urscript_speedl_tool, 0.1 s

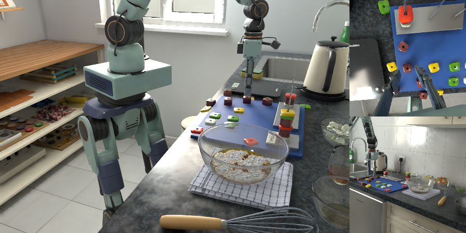R 278 367 1090, 1 100 -1, -21 0 -98, 48. Base. Camera 442, 0 41 91, 100 0 0

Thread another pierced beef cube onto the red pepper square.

speedl(in_tool([0.004, -0.001, 0.090, 0.00, 0.00, -0.04]), a=5)
rq_move(167)
set_base([0.000, 0.000, 0.00])
